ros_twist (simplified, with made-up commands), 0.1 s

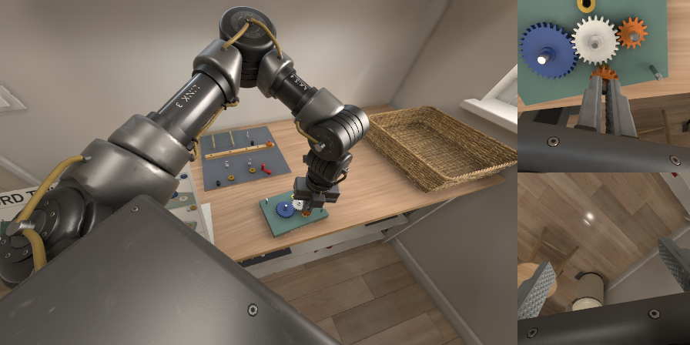R 402 -339 1071, 0 0 -100, 96 29 0, 110. L 424 64 915, 0 0 -100, 47 -88 0, 6. Base. Head 33 49. Camera 115 43 1391, 55 36 -75, 55 -83 0

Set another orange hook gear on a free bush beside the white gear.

right_twist: {linear: {x: 0.000, y: 0.000, z: 0.000}, angular: {x: 0.00, y: 0.00, z: 0.00}}
right_gripper: {position: 0.110}
left_twist: {linear: {x: 0.003, y: 0.001, z: -0.032}, angular: {x: 0.01, y: 0.00, z: -0.05}}
left_gripper: {position: 0.000}
cmd_vel: {linear: {x: 0.000, y: 0.000}, angular: {z: 0.00}}
head: {pan: 0.00, tilt: 0.00}
